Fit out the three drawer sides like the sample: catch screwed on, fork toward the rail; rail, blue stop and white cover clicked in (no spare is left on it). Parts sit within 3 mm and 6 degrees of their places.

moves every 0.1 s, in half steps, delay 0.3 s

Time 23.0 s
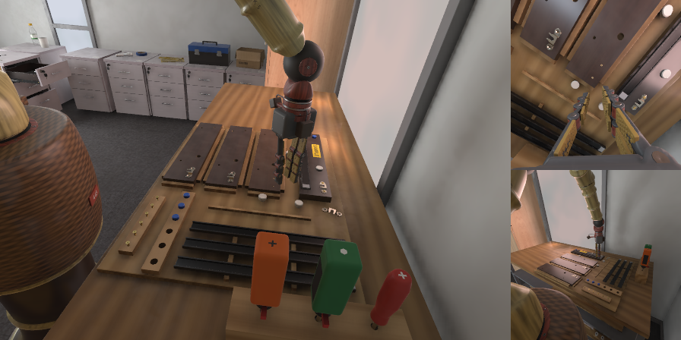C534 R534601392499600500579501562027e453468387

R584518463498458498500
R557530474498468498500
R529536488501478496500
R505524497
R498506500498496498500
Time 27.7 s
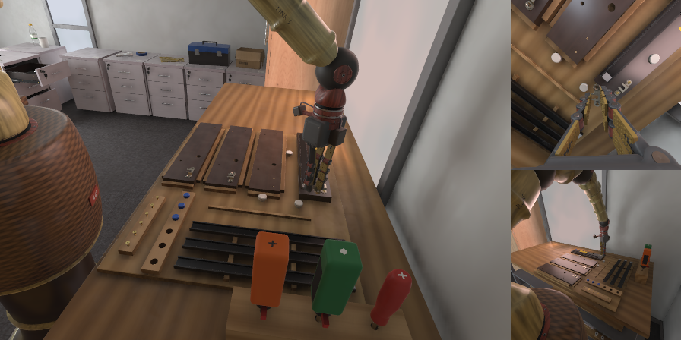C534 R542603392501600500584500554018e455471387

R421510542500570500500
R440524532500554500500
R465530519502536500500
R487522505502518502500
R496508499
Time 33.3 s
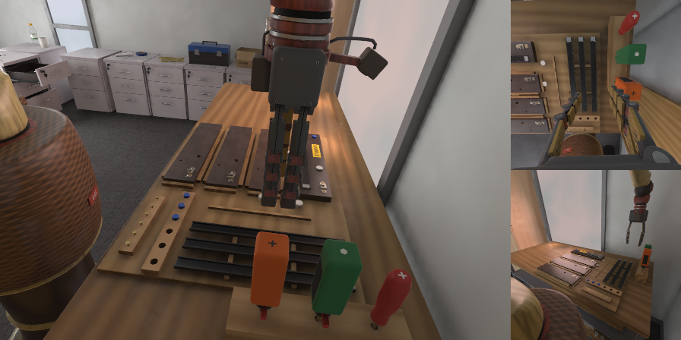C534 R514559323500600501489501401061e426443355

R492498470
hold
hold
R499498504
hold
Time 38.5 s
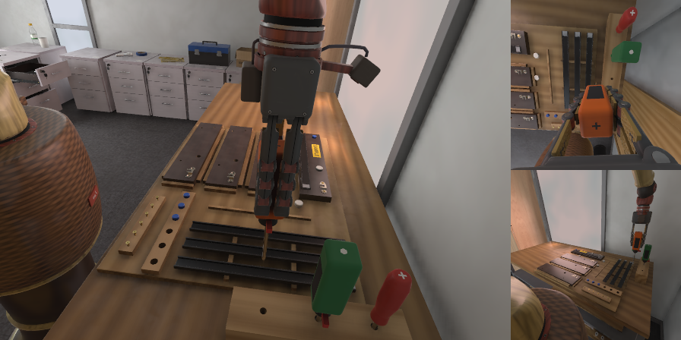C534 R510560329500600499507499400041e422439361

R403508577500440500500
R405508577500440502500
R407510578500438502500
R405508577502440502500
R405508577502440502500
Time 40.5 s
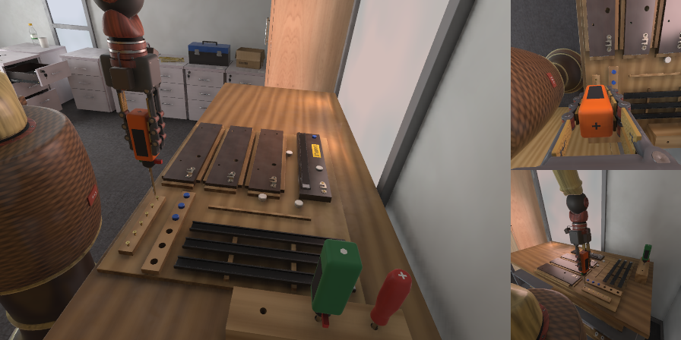C534 R447575382501600499599499488041e381424382

R498496498
R499498496
R499498494
hold
hold
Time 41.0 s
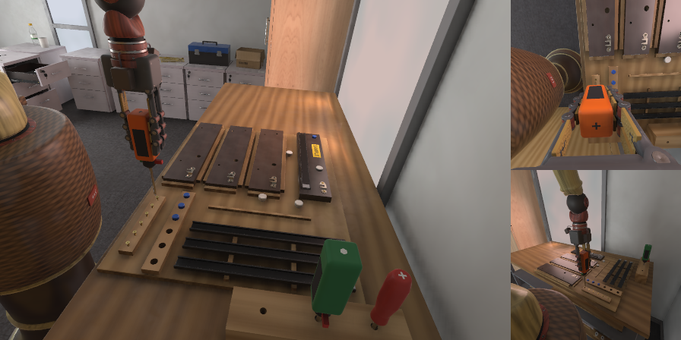C534 R448576382501600499599499488041e382424382

hold
R499498506
R499502512
R500504510
R499502504
R498500500
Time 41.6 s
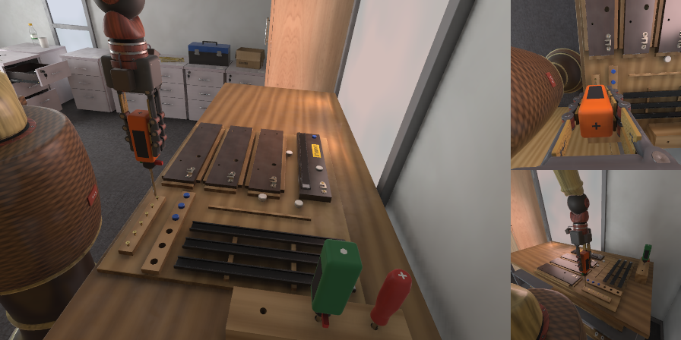C534 R448576383501600499599499488041e383425382

R497500497
R497500497
R498500498
R500498500
R500498502
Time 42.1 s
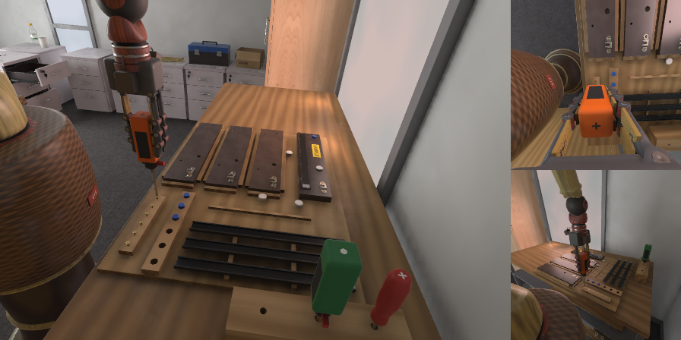C534 R448578384501600499599499488041e384425383

R498498502
R498500500
hold
hold
hold
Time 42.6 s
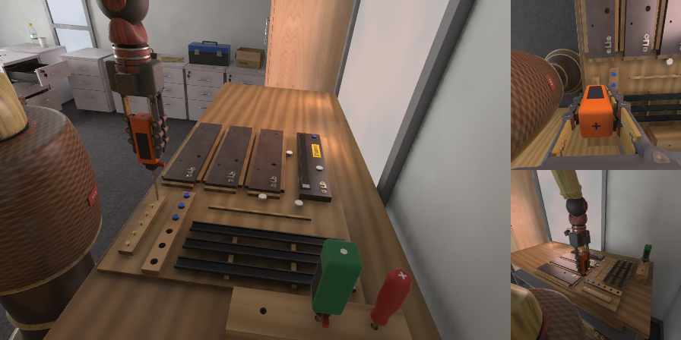C534 R448578384501600499599499488041e384425383

R497478497
R500456502
R511442525
R523448552
R539466582
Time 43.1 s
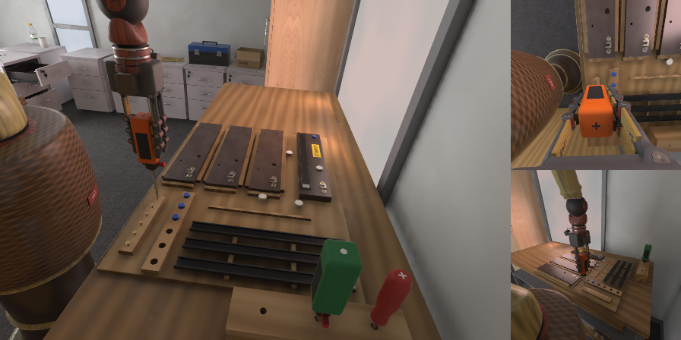C534 R448576384501600499599499488041e381424383

R551482601502500500500
R556496609
R551502603
R536514578
R522520550
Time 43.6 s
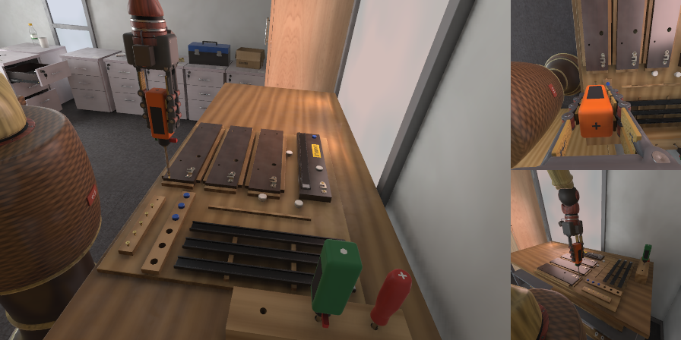C534 R457568401500600498599499488041e386424388

R508516520
hold
R498496498
hold
hold
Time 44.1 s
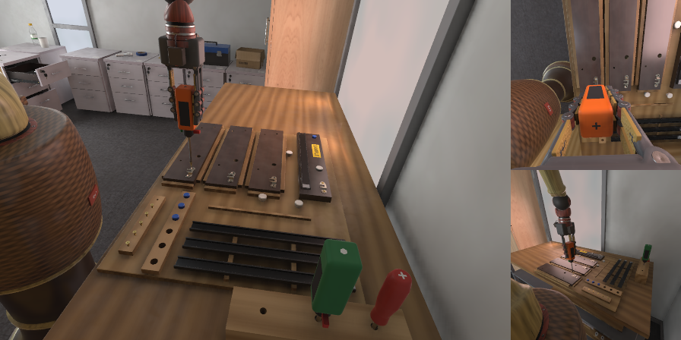C534 R464572416501600499599499488041e394427393

hold
R500500502
R501504504
R501506504
R500504500
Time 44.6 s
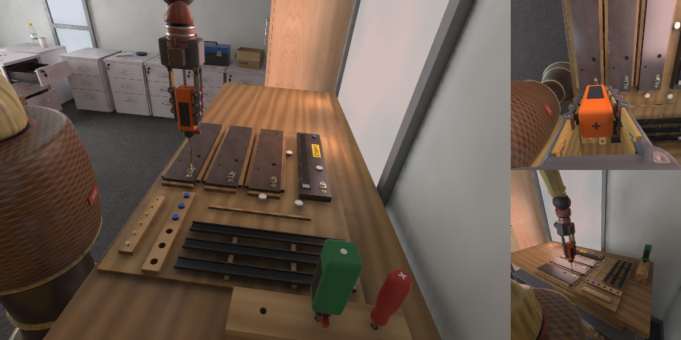C534 R464572416501600499599499488041e394427393

R498502498
R497500497
R498498498
R498498498
R498498498
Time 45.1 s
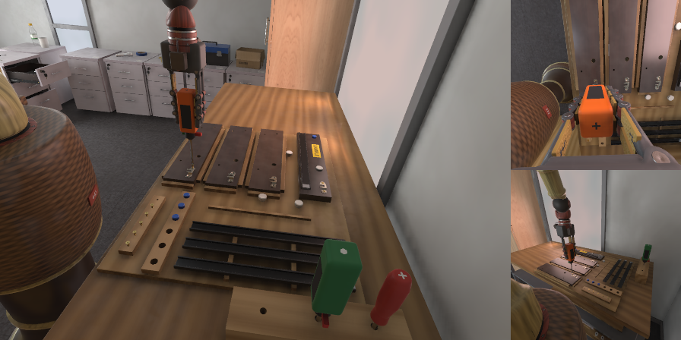C534 R464575417501600499599499488041e396428394

hold
hold
hold
R498496498
R498498498
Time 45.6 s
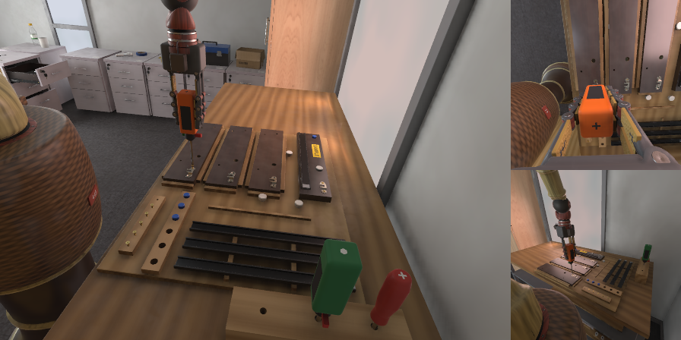C534 R464575417501600499599499488041e396428394

hold
R497500497
hold
hold
Re519498508
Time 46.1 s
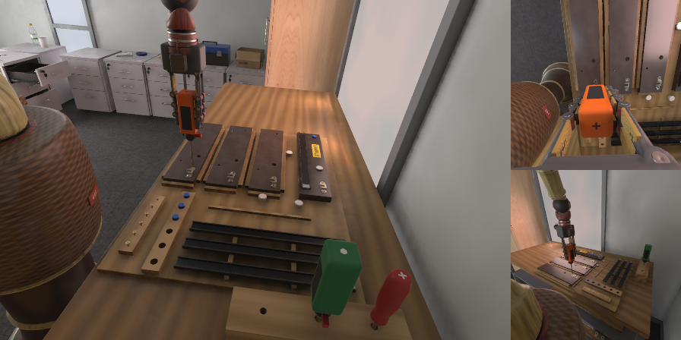C534 R464575417501600499599499488041e397428394

hold
hold
hold
hold
hold
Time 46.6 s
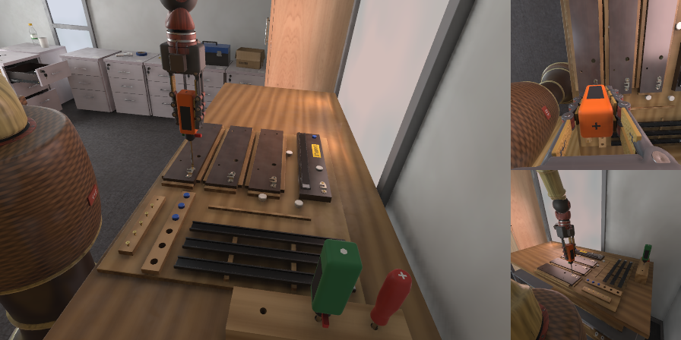C534 R464575417501600499599499488041e397428394

hold
hold
hold
hold
hold
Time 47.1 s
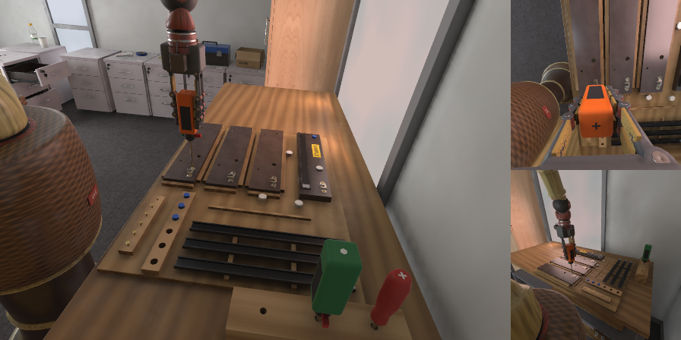C534 R464575417501600499599499488041e397428394

hold
R498500498
R498502498
hold
R498504498
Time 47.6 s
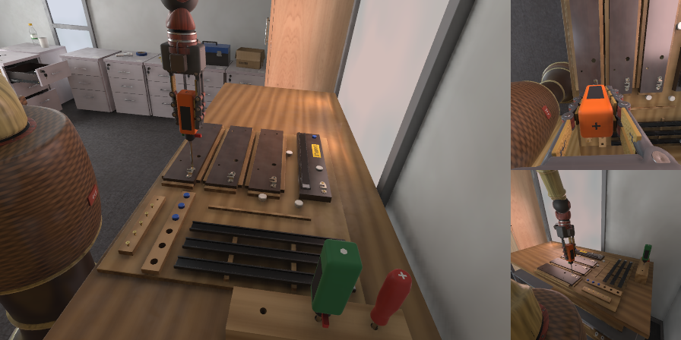C534 R464575417501600499599499488041e397428394

R497506497
R497508497
R497510497
hold
hold
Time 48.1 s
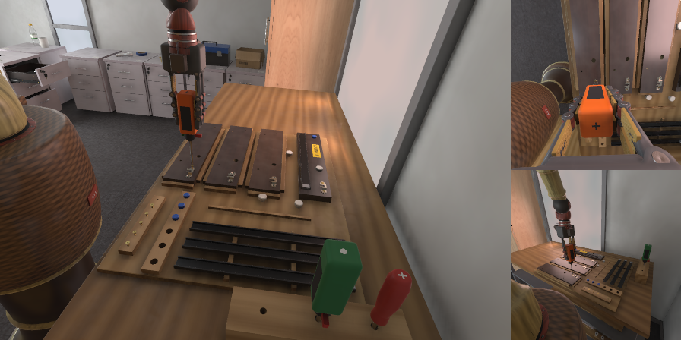C534 R464576417501600499599499489041e398428395

R497512497
hold
hold
hold
R497512497
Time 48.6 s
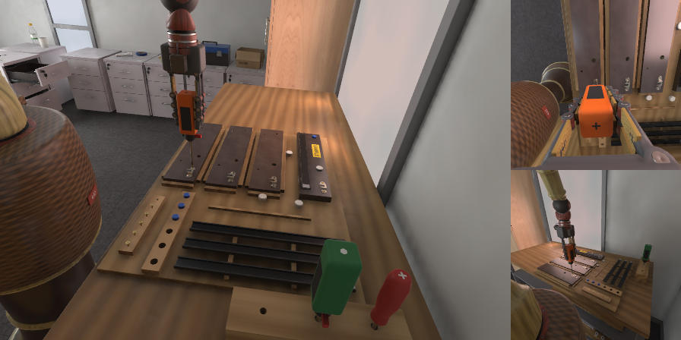C534 R464576417500600499599499489041e398428395

hold
hold
hold
R497512497
hold
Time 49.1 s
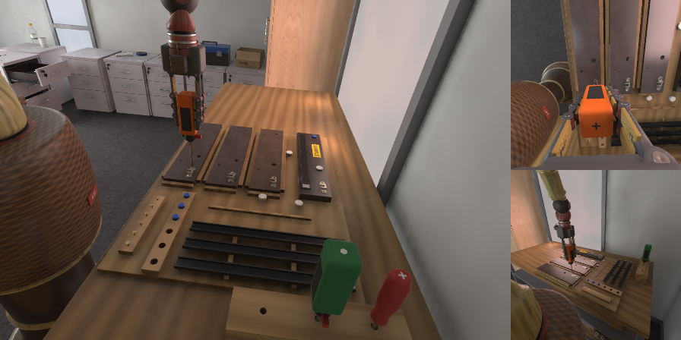C534 R464576417501600499599499489041e398428395

hold
R497512497
hold
hold
R497512497
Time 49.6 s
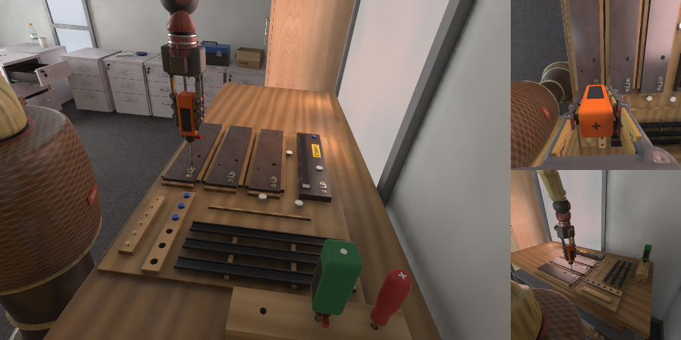C534 R464577417501600499599499489041e399429395

hold
R497512497
R497512497
R497512497
R497512497
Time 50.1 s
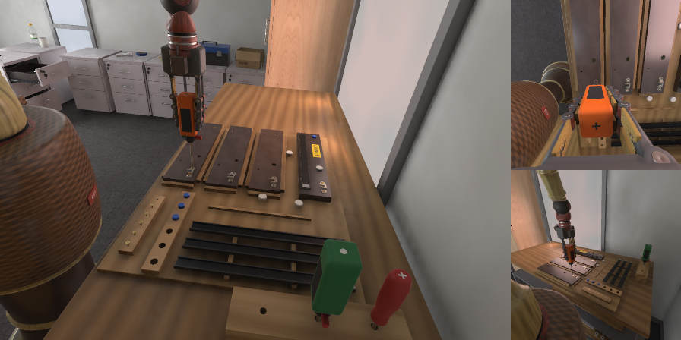C534 R464577417500600499599499489041e399429395

R497512497
hold
R497508497
R497502497
R497496497
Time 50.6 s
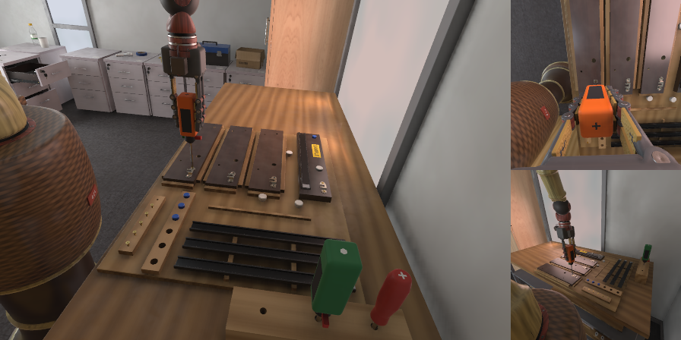C534 R464577417500600499599499489041e399429395

R497492497
R497488497
R497484497
hold
hold
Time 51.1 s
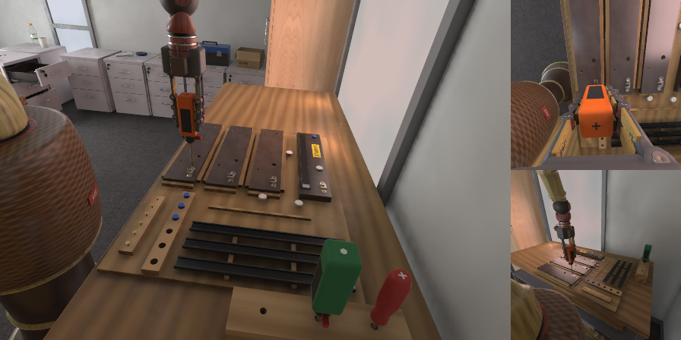C534 R464577417501600499599499488041e398428395

hold
R500494498
R498486498
R497478493
R488464471
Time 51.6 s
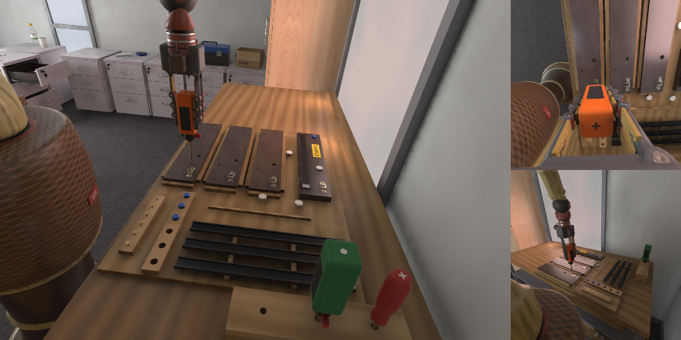C534 R464576417501600499599499488041e397428394

R476458443
R464464414
R456480394
R453494385
R454500383
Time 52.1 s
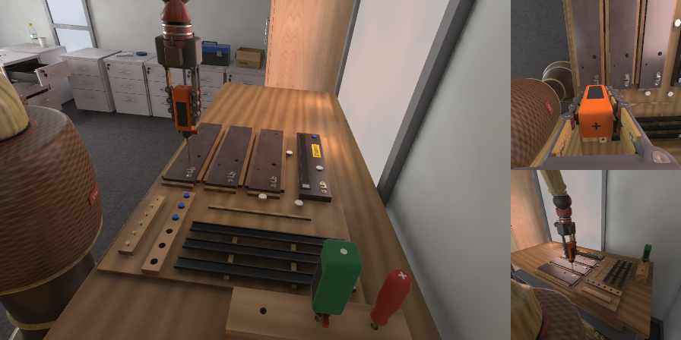C534 R461569410501600500599499488041e388424389

R455506388
R459514397
R469528426
R480538459
R491528484498498502500e534506495
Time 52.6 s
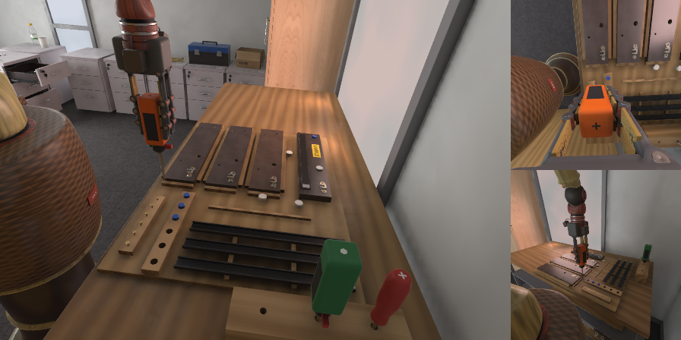C534 R450569383501600501599499488041e378422382

Re521502498
hold
hold
hold
hold
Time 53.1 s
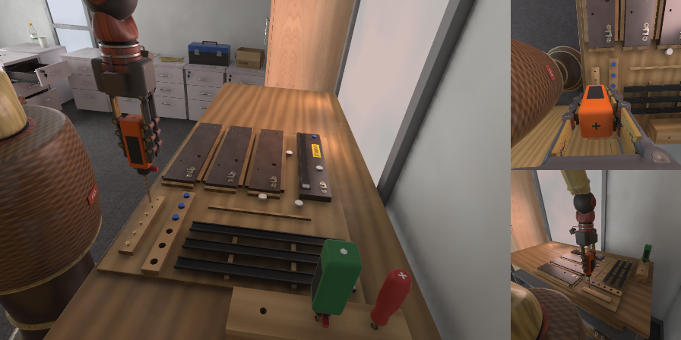C534 R447576375500600499599500489041e383423380

hold
R502502502
R501504506
R499506506
R500502502
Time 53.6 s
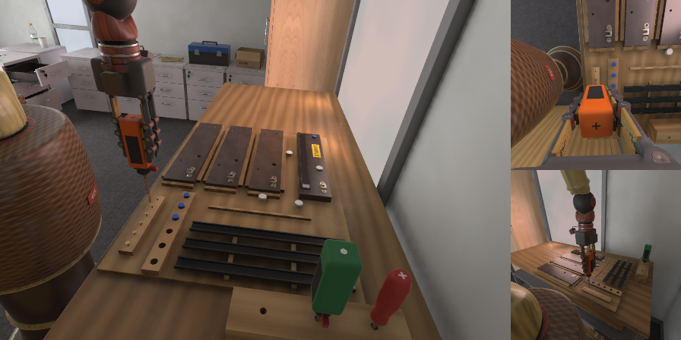C534 R447576375500600499599499489041e383423380

R498502500
R498500498
R497502497
R498504498
R498504500
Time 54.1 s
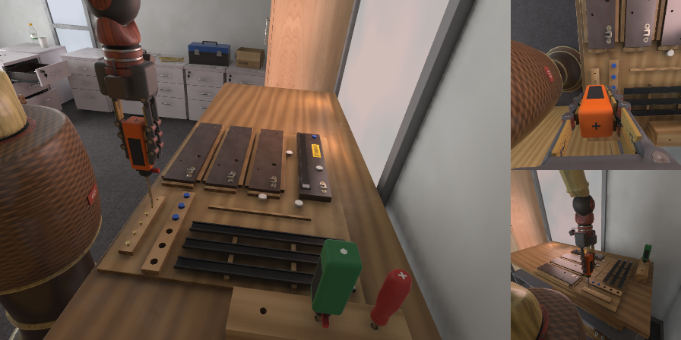C534 R447578376500600499599499489041e385424380

hold
hold
hold
hold
hold
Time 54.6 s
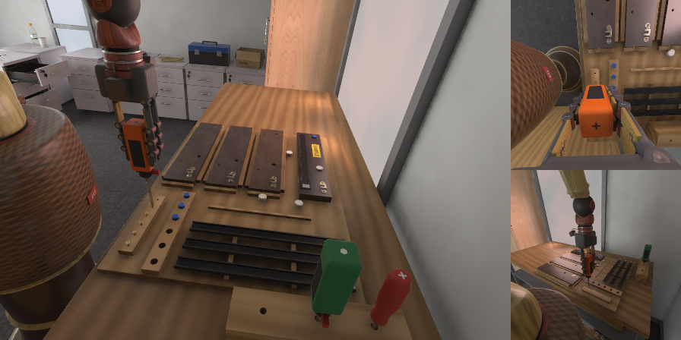C534 R448578376501600499599499489041e385424380

hold
hold
R496478499
R500458502
R511444523
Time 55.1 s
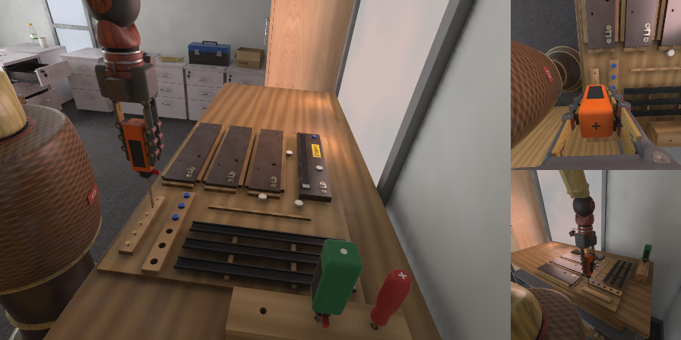C534 R447578376501600499599499489041e385424380

R522448550
R540464578
R550482597
R555496606
R550502601
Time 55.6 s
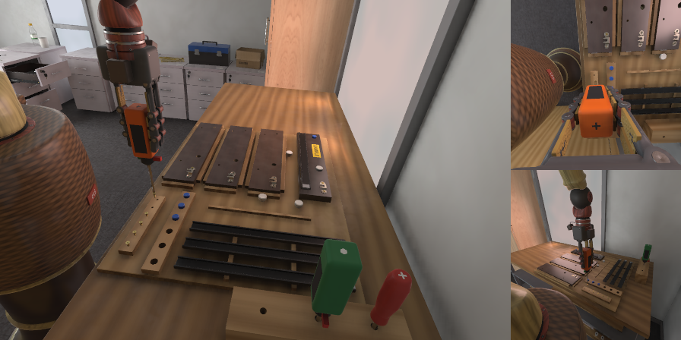C534 R450569382501600499599499489041e381422383

R535514575
R520520547
R508516520
R503502505
hold
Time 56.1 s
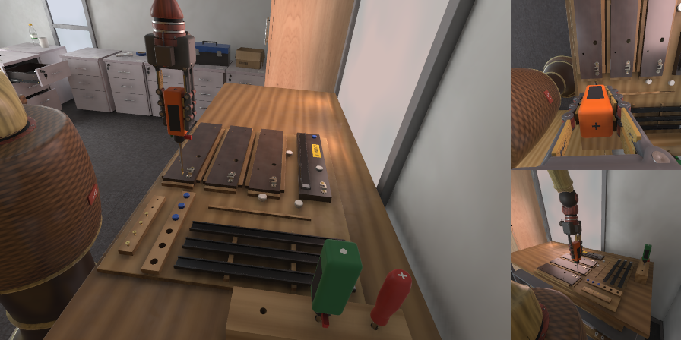C534 R462571405500600498599500489041e392425389

hold
hold
hold
R500502502
R499506504
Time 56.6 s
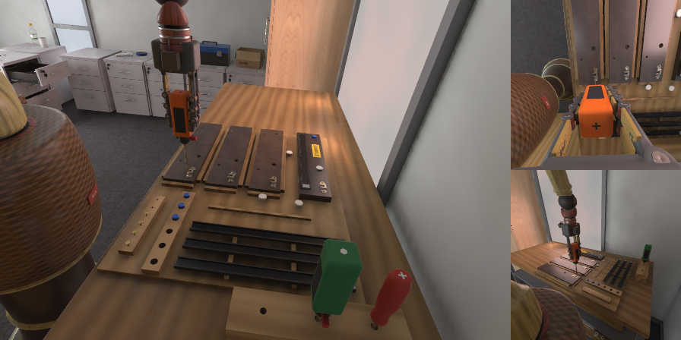C534 R463572407501600500599499489041e393426390

R499506504
R498504500
R498502498
hold
R498498498
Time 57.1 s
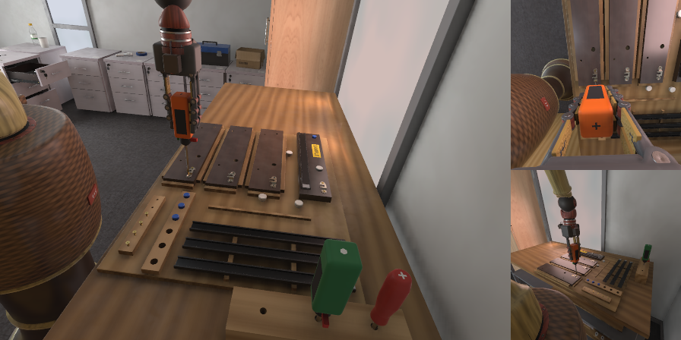C534 R463574408500600499599499489041e395426391

R498498498
hold
R498496498
hold
hold
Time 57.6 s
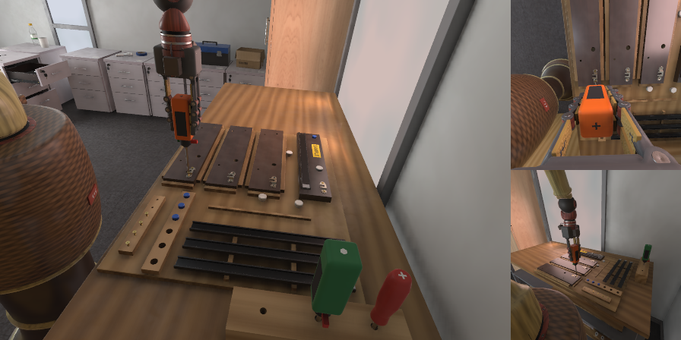C534 R463575408500600499599499489041e396427391

R498496498
R498498498
hold
R497500497
hold
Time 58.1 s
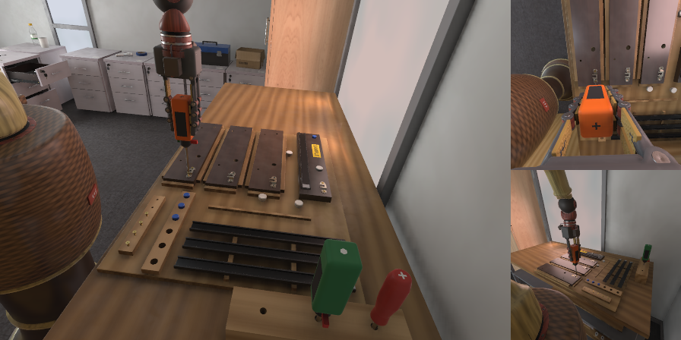C534 R463575408501600500599499489041e396427391

R497502497
hold
hold
hold
hold
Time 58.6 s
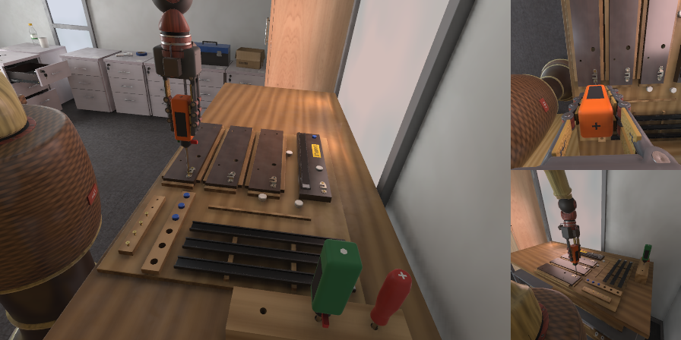C534 R463575408501600500599499489041e396427391

hold
hold
hold
hold
hold
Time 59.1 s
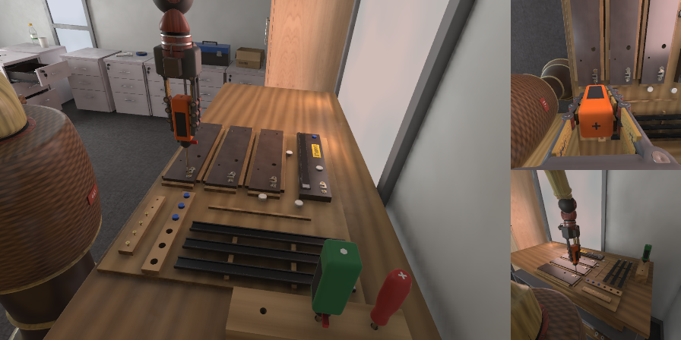C534 R463576408500600499599500489041e396427391

hold
hold
hold
hold
hold
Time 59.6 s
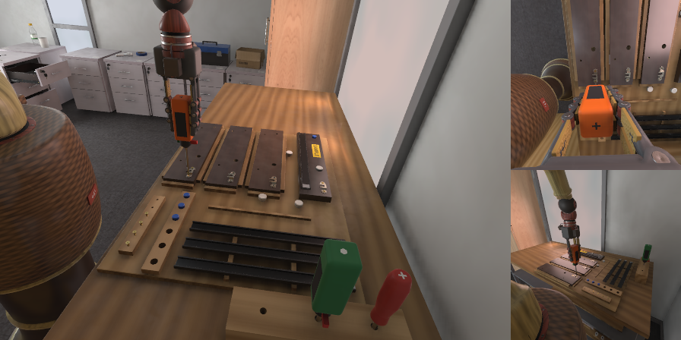C534 R463576408500600499599500489041e396427391

R498502498
R498504498
R498506498
R497508497
R497510497
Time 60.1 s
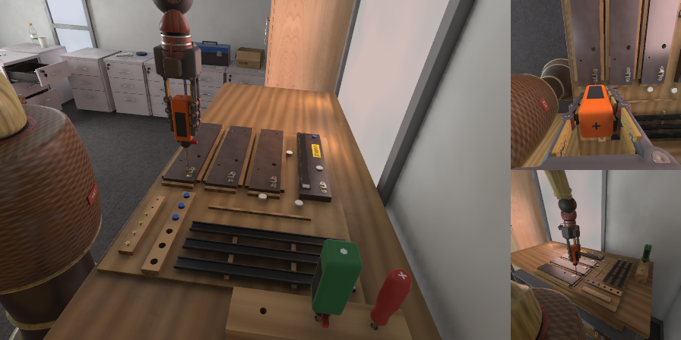C534 R463576408500600499599500489041e396427391

hold
hold
R497510497
R497512497
hold
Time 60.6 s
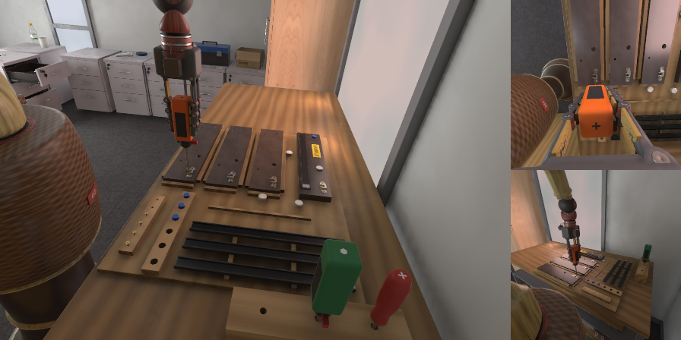C534 R463576408500600499599500489041e397427391

hold
hold
R497512497
hold
hold
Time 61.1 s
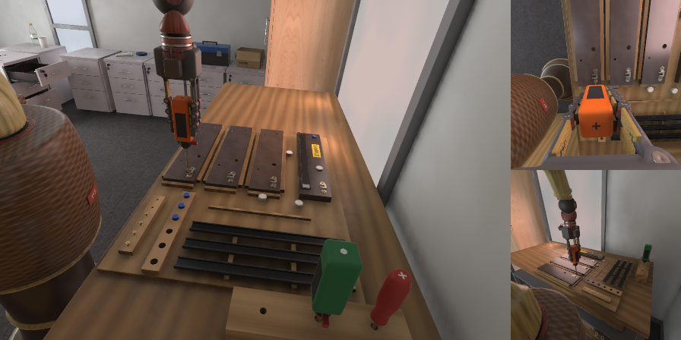C534 R463576408500600499599500489041e397427391

R497512497
hold
hold
R497512497
hold
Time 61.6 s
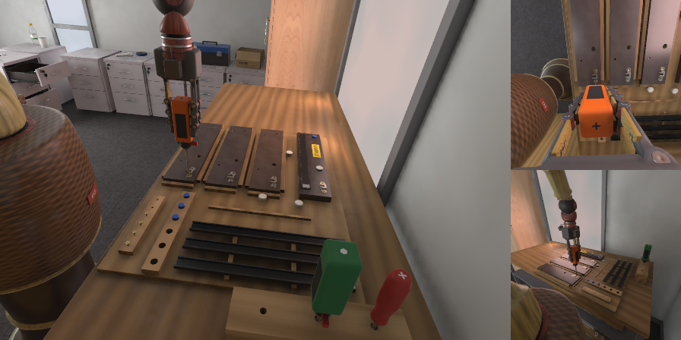C534 R463577408500600499599500490041e397427391

hold
R497512497
hold
R497512497
hold
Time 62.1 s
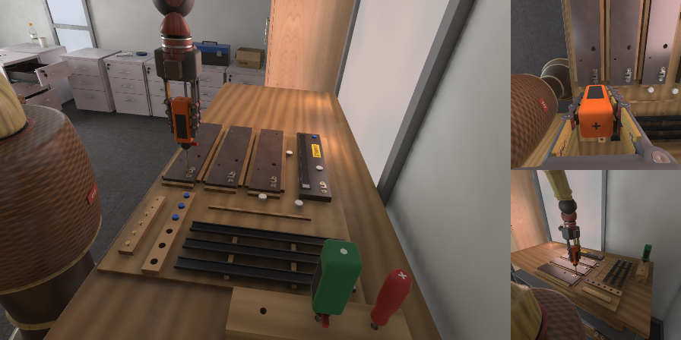C534 R463577408500600499599500490041e398428391

R497512497
R497512497
hold
R497512497
R497514497
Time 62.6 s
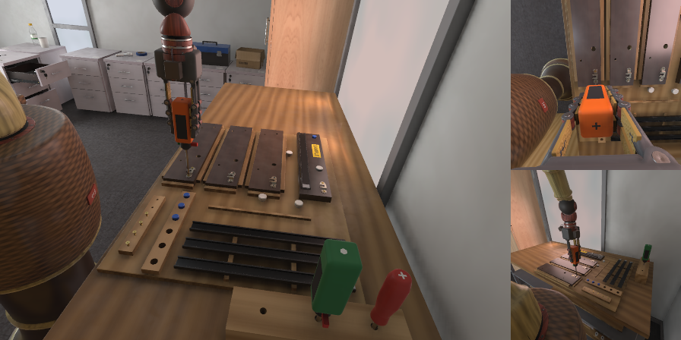C534 R463577408500600499599500490041e398428391

hold
hold
hold
R497514497
hold
